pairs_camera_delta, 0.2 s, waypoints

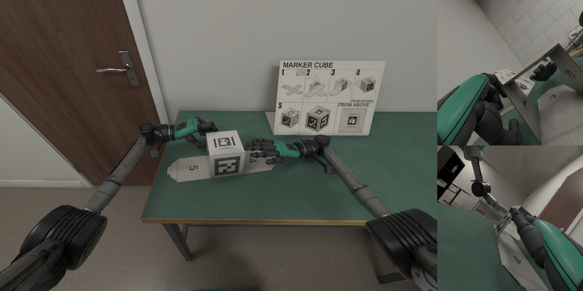R 154 75 571, -72 57 40, -68 -46 -58, 28, tips 55 104 74, 26 140 102, 4 153 102, -17 145 98, -39 123 85. L -24 -24 591, 78 36 51, -61 64 47, 27, tips 17 -18 106, 16 -76 107, 6 -44 75, -10 -40 67, -21 -39 60. Base. Head 0 34. Camera 1258, 0 -72 -69

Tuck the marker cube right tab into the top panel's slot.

R: position x=+0 y=+0 z=+0 grip=-5 thumb thumb_x=+0 thumb_y=+0 thumb_z=+0 index index_x=+0 index_y=+5 index_z=-7 middle middle_x=+0 middle_y=-13 middle_z=+12 ring ring_x=+2 ring_y=-13 ring_z=+12 little little_x=+3 little_y=-7 little_z=+7 | L: position x=+0 y=+0 z=+0 grip=-1 thumb thumb_x=+0 thumb_y=+0 thumb_z=+0 index index_x=+0 index_y=+0 index_z=+0 middle middle_x=-1 middle_y=+0 middle_z=+0 ring ring_x=+0 ring_y=-1 ring_z=+0 little little_x=-1 little_y=+1 little_z=+1 | head pan=+0.1 tilt=+0.0
